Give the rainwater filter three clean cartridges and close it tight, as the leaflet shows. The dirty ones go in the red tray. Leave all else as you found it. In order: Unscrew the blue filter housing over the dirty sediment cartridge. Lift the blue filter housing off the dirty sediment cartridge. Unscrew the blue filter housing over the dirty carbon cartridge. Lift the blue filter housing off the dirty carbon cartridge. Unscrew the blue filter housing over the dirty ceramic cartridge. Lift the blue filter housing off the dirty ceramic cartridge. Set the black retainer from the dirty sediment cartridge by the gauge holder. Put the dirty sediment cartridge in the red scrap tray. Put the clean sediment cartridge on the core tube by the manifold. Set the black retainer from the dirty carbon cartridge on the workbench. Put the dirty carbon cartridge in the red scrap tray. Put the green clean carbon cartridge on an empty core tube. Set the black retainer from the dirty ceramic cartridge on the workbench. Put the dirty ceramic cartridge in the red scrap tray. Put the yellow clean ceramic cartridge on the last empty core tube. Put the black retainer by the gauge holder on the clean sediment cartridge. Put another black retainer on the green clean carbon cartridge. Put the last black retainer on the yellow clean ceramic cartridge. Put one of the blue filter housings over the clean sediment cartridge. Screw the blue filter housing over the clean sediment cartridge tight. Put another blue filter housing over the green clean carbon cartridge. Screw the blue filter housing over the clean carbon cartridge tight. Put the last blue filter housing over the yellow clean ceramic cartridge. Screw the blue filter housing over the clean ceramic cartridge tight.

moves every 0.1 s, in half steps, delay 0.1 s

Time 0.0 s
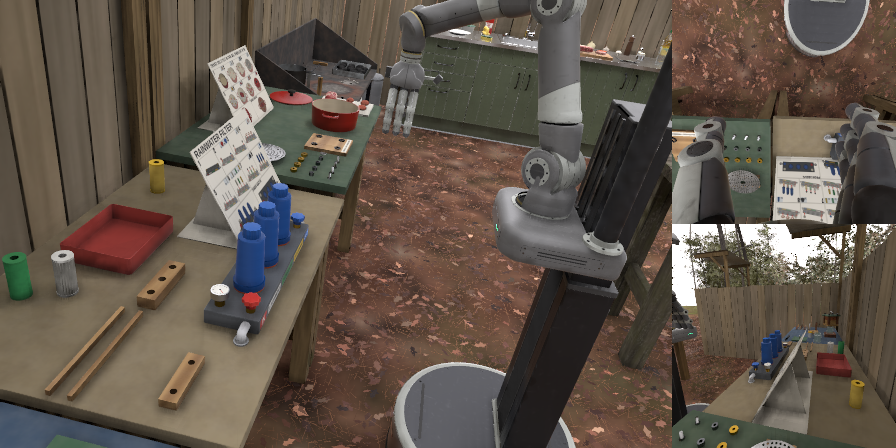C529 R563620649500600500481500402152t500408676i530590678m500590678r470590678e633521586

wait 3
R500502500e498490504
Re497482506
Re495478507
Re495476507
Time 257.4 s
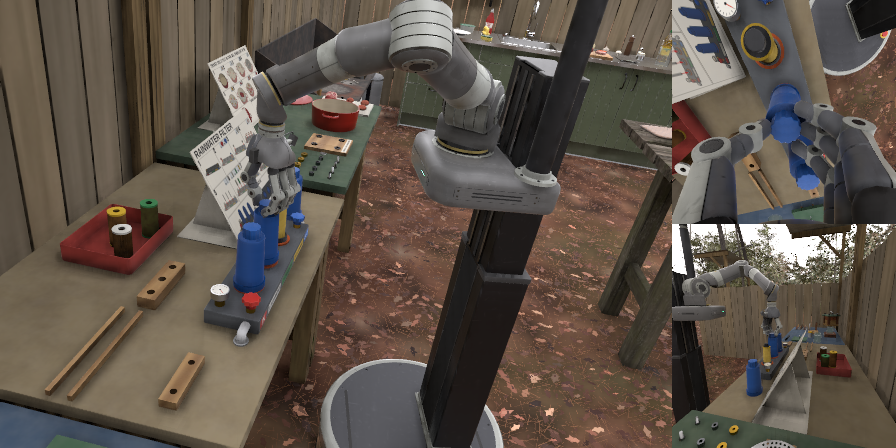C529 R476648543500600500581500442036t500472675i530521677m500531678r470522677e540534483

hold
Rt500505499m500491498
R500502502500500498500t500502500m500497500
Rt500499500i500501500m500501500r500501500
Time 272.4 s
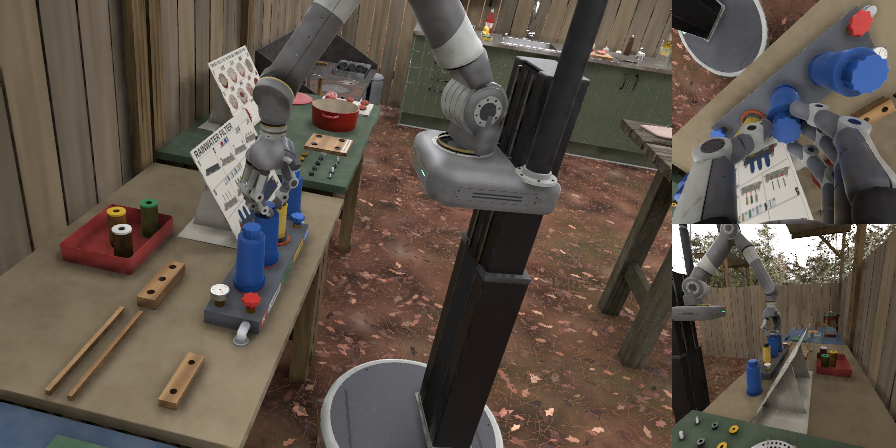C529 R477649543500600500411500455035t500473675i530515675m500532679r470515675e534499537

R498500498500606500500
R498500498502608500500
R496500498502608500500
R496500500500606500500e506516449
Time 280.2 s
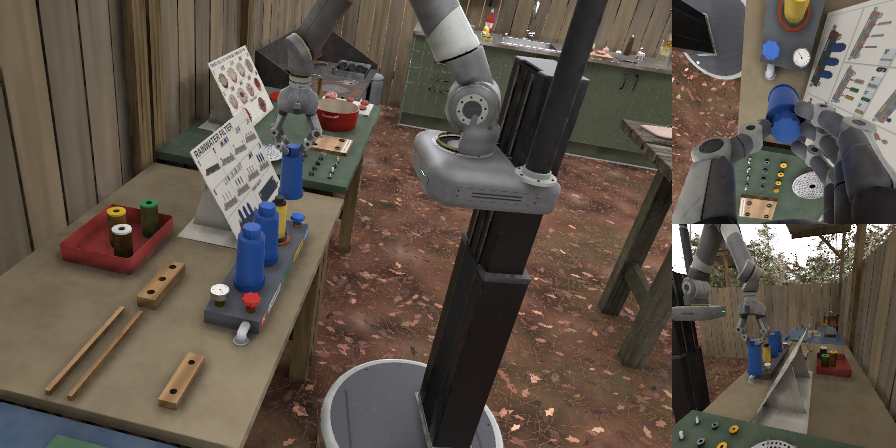C529 R486636615500600501402500483036t500472675i530522677m500531679r470522677e539495571

R492438432498398498500
R494440434500400498500
R494440434500400498500
R492440432498400498500
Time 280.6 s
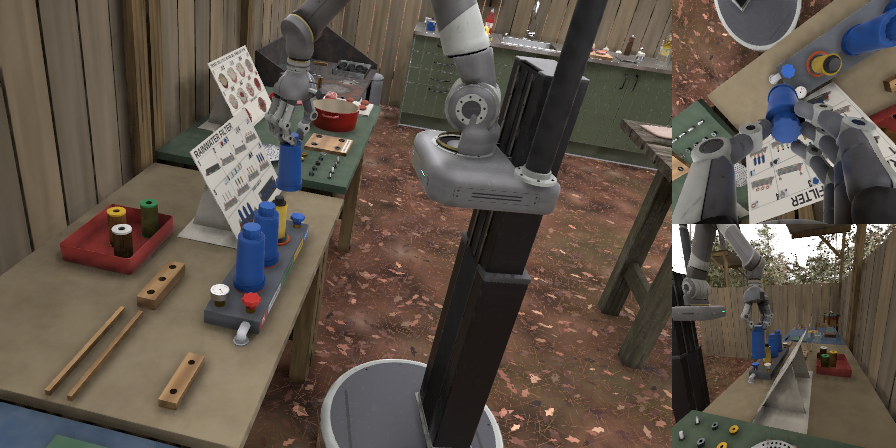C529 R485622600500600501443501418036t500472675i530522677m500531679r470521677e552488567

R492444430498398498500
R492448426498398498500
R491460422500400498500
R491480420500402500500
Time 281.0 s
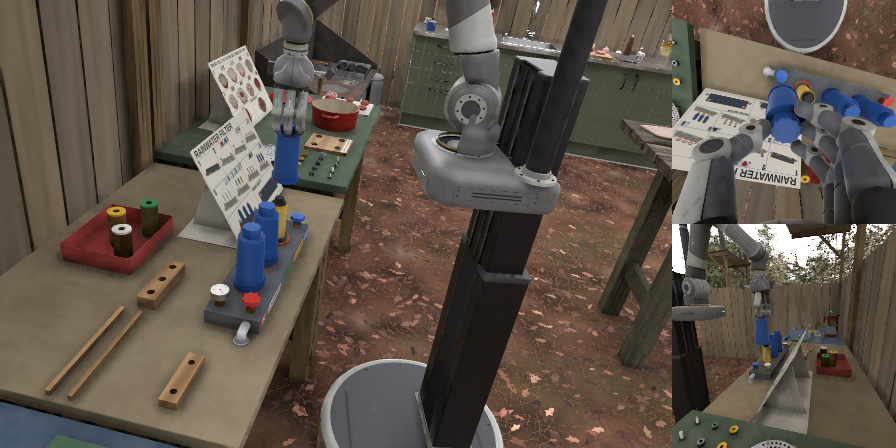C529 R483611584500600501519501402036t500472675i530522677m500531679r470521677e561484563

R492500426498410500500t500508498i500499500m500488497r500499500
R493518444498428498500
R495522464498452498500
R497512484498480500500
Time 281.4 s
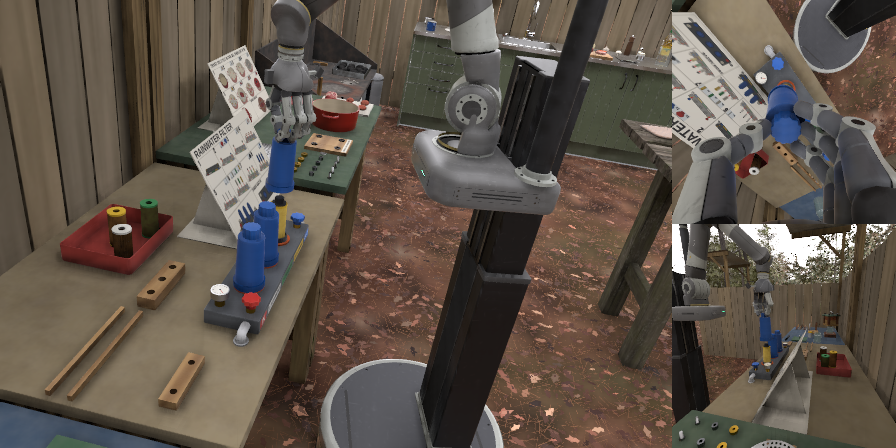C529 R481614571501600500569500428036t500472675i530521677m500531679r470521677e559484562

hold
hold
hold
R504512500500494500500
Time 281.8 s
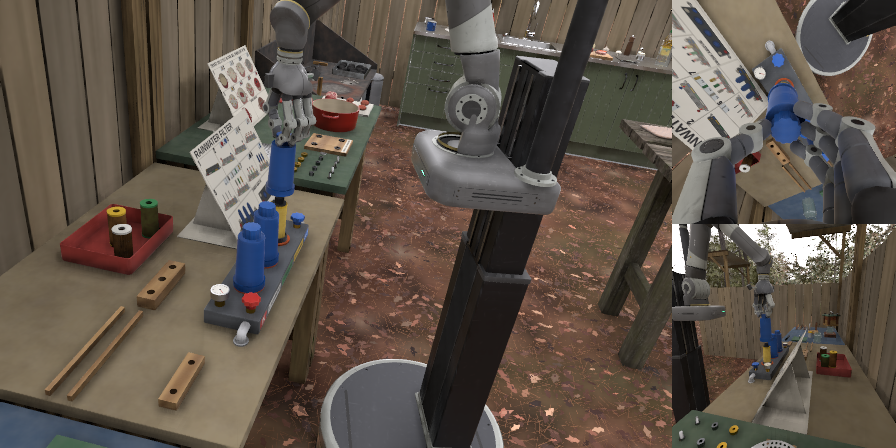C529 R481614571500600500570500428036t500472675i530521677m500531679r470521677e559484562

R510526499500488500500
R508540499500482500500
R502550500500478500500
R500556500500476500500
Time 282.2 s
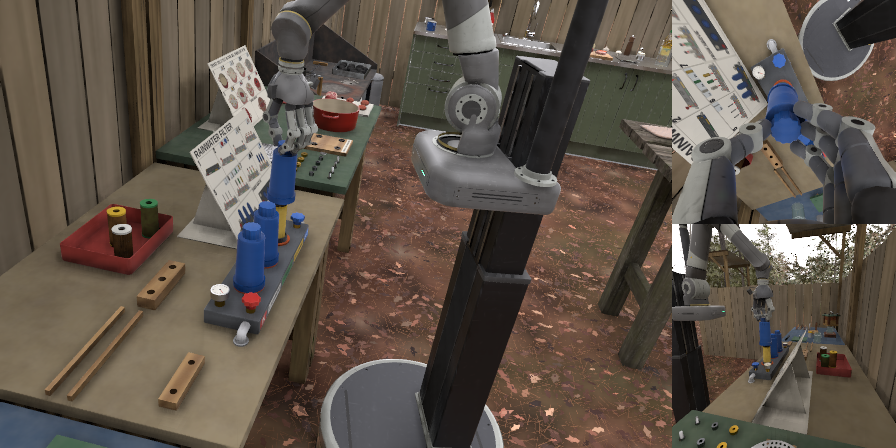C529 R483622571501600500578500438036t500472675i530521677m500531679r470521677e555486564

R500556500500476502500
R500556500500478502500
R500556500500482500500
R500558500500490500500
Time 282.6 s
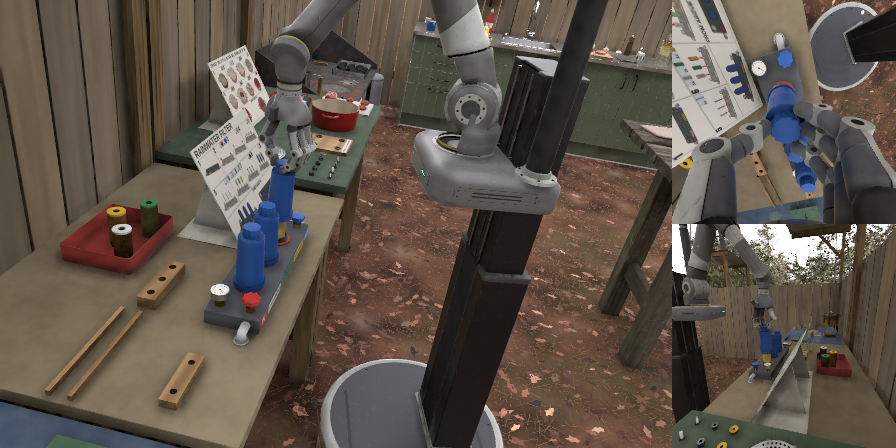C529 R483636571501600500588499452036t500472675i530521677m500531679r470521677e546491567

R500556500
R502542500m500487497
R502528500
R502520500
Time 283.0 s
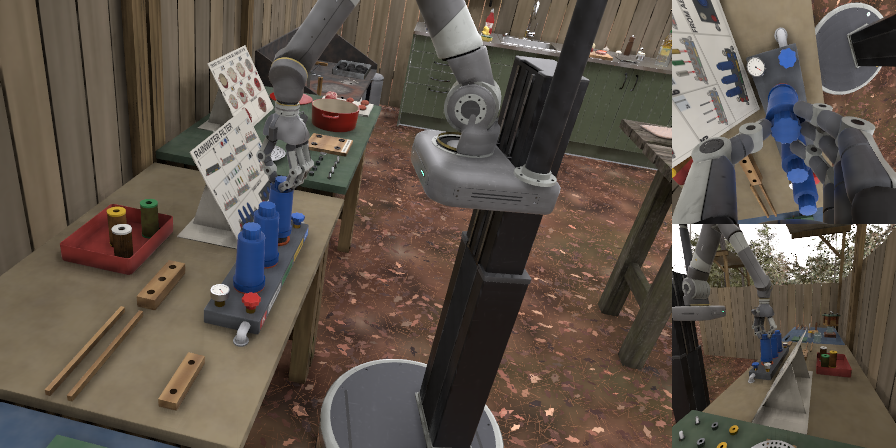C529 R483646571500600500588500453036t500472675i530521677m500531679r470521677e538495569

R500516500
R496508502
R494504503
R498504502
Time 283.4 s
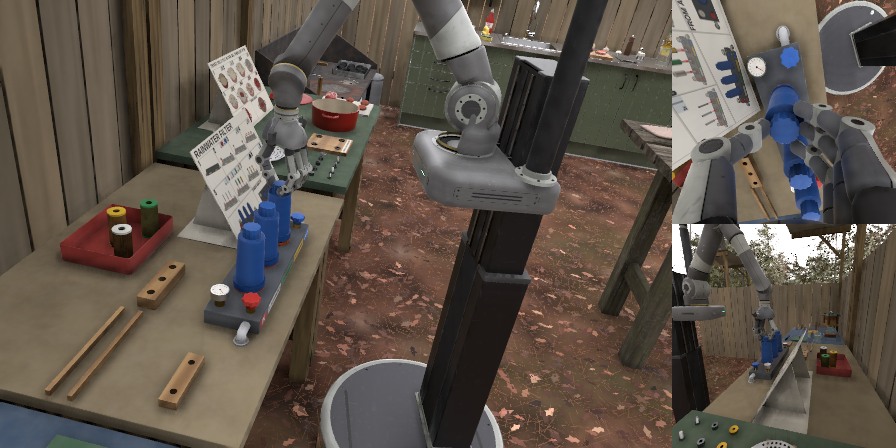C529 R482648571500600500588500453036t500471676i530521677m500530679r470521677e536496570

hold
hold
R500502502500546500500
R500502502500592500500
